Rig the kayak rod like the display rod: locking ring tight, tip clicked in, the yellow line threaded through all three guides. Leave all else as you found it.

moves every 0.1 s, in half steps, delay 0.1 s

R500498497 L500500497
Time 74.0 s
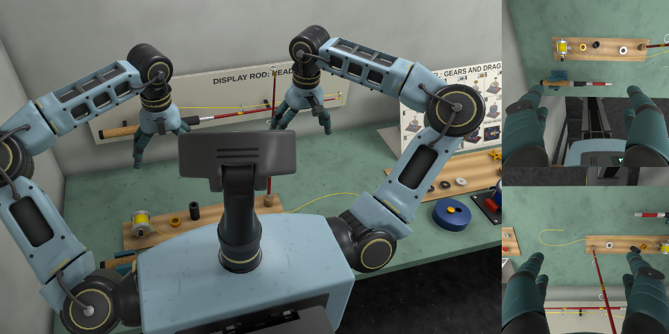C544 R527654442500600500404500473112t519434631i519566631m481566631r481434631e587608395 L449653418500600500596500527112t519566631i519434631m481434631r481566631e395613366

R510498498
R525498498
R555500500 L500498497
R588500502
R618500504
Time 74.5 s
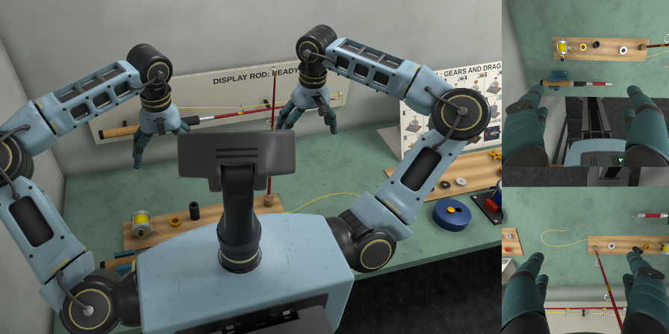C544 R534654442500600500404500473112t519434631i519566631m481566631r481434631e592611393 L449653418500600500596500527112t519566631i519434631m481434631r481566631e395613366

R641498506e574570469
R652498505
R656500506e563572464
R659500506e549552455
R656500506e536532452
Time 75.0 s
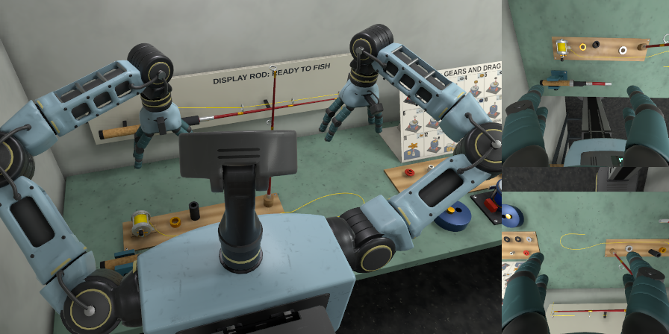C544 R564654444498600500404499473112t519434631i519566631m481566631r481434631e606625385 L450653418500600500596500527112t519566631i519434631m481434631r481566631e395613366

R652500505e525514450
R642498504e514496454
R621498501e504482461
R592498500e498474469
R559498499e496476478
